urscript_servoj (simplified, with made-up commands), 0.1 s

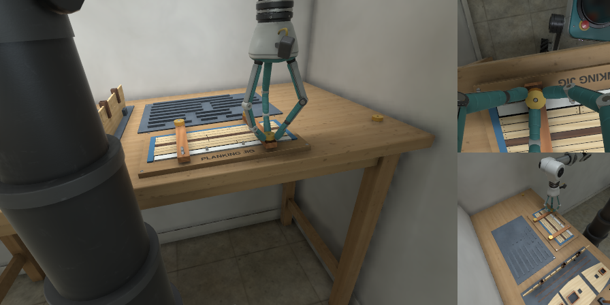R joints -21 39 -2 129 -145 99 139, 244 -253 864, 0 0 -100, 41 91 0, 19, tips 0 -15 199, 15 10 199, -13 9 199. Torso joints 528. Base. Camera -201 -196 1070, 87 6 -49, 4 -100 -6
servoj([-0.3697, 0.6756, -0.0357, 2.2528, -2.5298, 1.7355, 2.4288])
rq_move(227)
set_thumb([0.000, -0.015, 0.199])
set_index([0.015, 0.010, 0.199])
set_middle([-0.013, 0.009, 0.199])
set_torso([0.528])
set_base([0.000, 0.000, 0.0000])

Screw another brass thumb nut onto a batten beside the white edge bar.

servoj([-0.3833, 0.6223, 0.0042, 2.2579, -2.5621, 1.7659, 2.5792])
rq_move(248)
set_thumb([0.001, -0.006, 0.196])
set_index([-0.003, 0.000, 0.193])
set_middle([0.001, 0.002, 0.193])
set_base([0.000, 0.000, 0.0001])
